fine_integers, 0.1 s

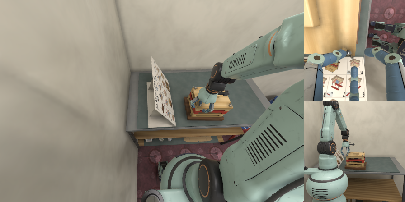R 339 -87 194, 0 0 -100, -87 50 0, 46, tips 0 -28 146, 28 16 146, -29 16 147. Base. Camera 39 207 737, 54 -3 -84, -5 -100 0
33947,-8654,19404,-15731,27192,16,4643,0,-2795,14571,2844,1646,14643,-2852,1627,14692,0,0,0

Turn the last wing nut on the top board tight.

32155,-9823,19404,-15708,27199,-13,5073,0,-3467,14687,2801,1649,14624,-2865,1624,14687,6,-7,0
